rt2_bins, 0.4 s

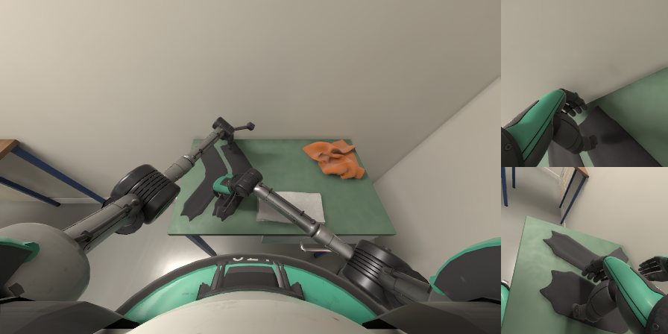R 362 95 832, -1 -2 -100, 57 82 -2, 60, tips 15 9 124, 21 84 126, 4 85 125, -12 84 121, -27 87 109. L 652 103 834, 4 1 -100, -98 -21 -4, 54, tips 15 -12 124, 21 -81 125, 4 -82 125, -13 -82 121, -28 -83 109. Base. Head 0 53. Camera 85 0 1420, 59 0 -81, 0 -100 0

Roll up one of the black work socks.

0 128 128 128 128 128 128 96 128 128 128 128 128 128 128 128 128 128 128 128 128 128 128 128 128 127 128 128 128 111 128 128 128 128 128 128 128 128 128 128 128 128 128 128 128 128 128 128 128 128
